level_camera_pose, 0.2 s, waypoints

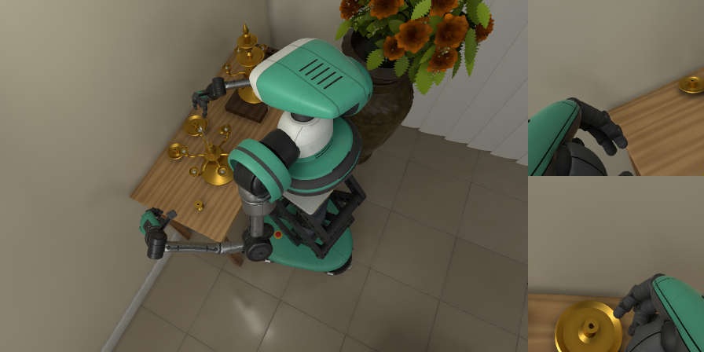R -401 1166 923, -27 93 -25, -64 2 77, 33, tips 15 14 124, 15 80 126, 6 44 74, -10 40 66, -22 39 60. L -475 1106 396, 10 90 42, 83 15 -54, 24, tips 14 -27 124, 24 -66 125, 7 -66 125, -10 -40 66, -22 -40 60. Base. Camera 2022, -8 89 44, 100 9 0
R400791481473593475436502577033t500500500i500500500m500500500r500500500l500500500 L381776349510590542583515446024t500500500i500500500m500500500r500500500l500500500 B500500500

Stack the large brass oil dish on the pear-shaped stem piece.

R394801485466592479448500586033i501500500 Li500499500
